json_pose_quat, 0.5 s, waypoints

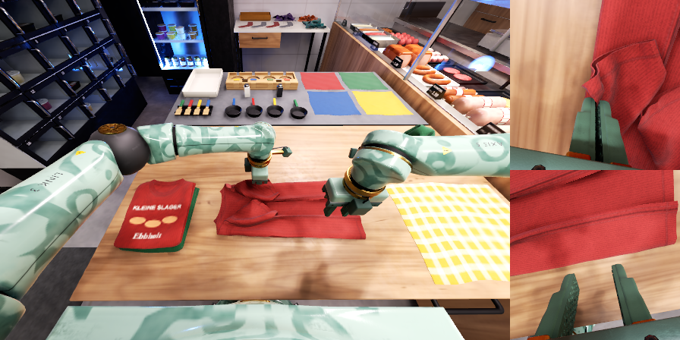R 338 -211 938, 0 0 -100, 1 -100 0, 35. L 495 -13 854, 8 -1 -100, -100 -2 -8, 3. Base. Head 0 52. Camera 148 0 1351, 62 0 -78, 0 -100 0
{"right": {"position": [0.338, -0.211, 0.938], "rotation": [0.000, -1.000, -0.004, -0.002], "gripper": 0.035}, "left": {"position": [0.495, -0.013, 0.854], "rotation": [0.024, -0.712, 0.701, -0.030], "gripper": 0.003}, "base": [0.000, 0.000, 0.000], "head": [0.002, 0.901]}

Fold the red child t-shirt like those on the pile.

{"left": {"position": [0.446, -0.003, 0.888], "rotation": [0.066, -0.709, 0.698, -0.070], "gripper": 0.001}, "head": [0.005, 0.901]}
